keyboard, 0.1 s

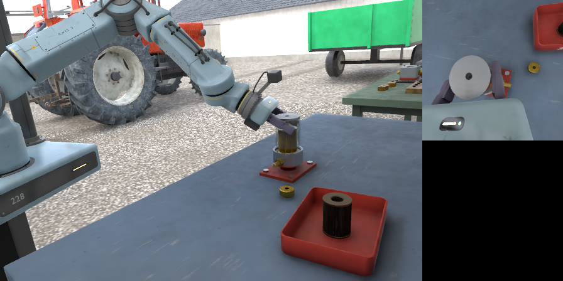R 157 207 707, 78 53 -33, -38 -1 -93, 58. Base. Camera 324, -3 30 95, 100 9 0

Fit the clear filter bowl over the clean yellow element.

> f5 x6
